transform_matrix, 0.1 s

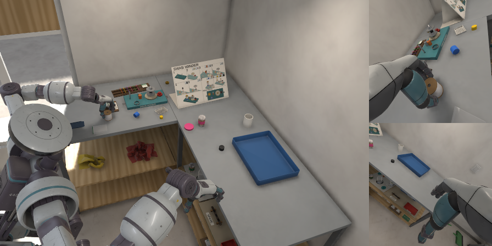R 661 -496 315, 0 0 -100, 100 0 0, 119, tips 21 -14 152, 30 130 154, 6 130 155. L 563 557 51, 0 0 -100, -83 -56 0, 59, tips 21 -18 153, 34 -97 154, 9 -98 154. Base. Camera 212 -1084 1387, 38 65 -66, 88 -48 4
right matrix: 0.000 1.000 0.001 0.661 1.000 0.000 0.000 -0.496 0.000 0.001 -1.000 0.315; gripper: 0.119; thumb: 0.021 -0.014 0.152; index: 0.030 0.130 0.154; middle: 0.006 0.130 0.155
left matrix: 0.560 -0.828 -0.004 0.563 -0.828 -0.560 0.000 0.557 -0.002 0.003 -1.000 0.051; gripper: 0.059; thumb: 0.021 -0.018 0.153; index: 0.034 -0.097 0.154; middle: 0.009 -0.098 0.154
base: 0.000 0.000 0.000

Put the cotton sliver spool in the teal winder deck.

right matrix: 0.000 1.000 0.000 0.661 1.000 0.000 0.000 -0.496 0.000 0.000 -1.000 0.315
left matrix: 0.560 -0.828 -0.003 0.564 -0.828 -0.560 0.000 0.556 -0.002 0.002 -1.000 0.051; gripper: 0.058; thumb: 0.022 -0.020 0.153; index: 0.034 -0.096 0.154; middle: 0.009 -0.096 0.154
